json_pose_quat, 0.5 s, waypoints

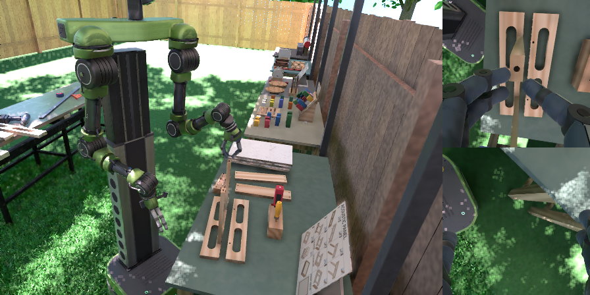R 312 -134 910, 33 10 -94, 92 -27 29, 126, tips 0 -75 146, 12 74 147, -12 74 147. L 378 274 1147, -6 0 -100, 84 55 -5, 13, tips 0 15 146, 12 -15 146, -12 -14 147. Base. Camera 1211 -748 1867, -59 67 -46, 73 68 6
{"right": {"position": [0.312, -0.134, 0.910], "rotation": [0.063, 0.781, 0.599, 0.164], "gripper": 0.126, "thumb": [0.000, -0.075, 0.146], "index": [0.012, 0.074, 0.147], "middle": [-0.012, 0.074, 0.147]}, "left": {"position": [0.378, 0.274, 1.147], "rotation": [0.028, -0.477, -0.878, 0.014], "gripper": 0.013, "thumb": [0.000, 0.015, 0.146], "index": [0.012, -0.015, 0.146], "middle": [-0.012, -0.014, 0.147]}, "base": [0.000, 0.000, 0.000]}

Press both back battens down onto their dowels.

{"right": {"position": [0.312, -0.135, 0.910]}, "left": {"position": [0.379, 0.278, 1.134], "rotation": [-0.010, -0.403, -0.906, 0.128], "thumb": [0.000, 0.016, 0.146], "middle": [-0.012, -0.015, 0.147]}}
